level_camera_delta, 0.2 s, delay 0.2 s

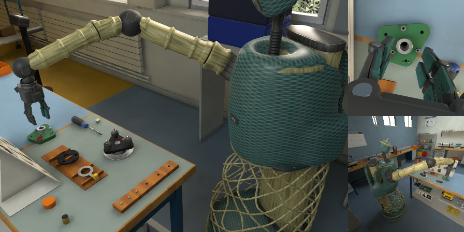R -616 710 1170, 0 100 0, 65 0 76, 52. Base. Camera 805, -2 53 85, 100 3 0

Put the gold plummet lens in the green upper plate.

R496539498 B500500500
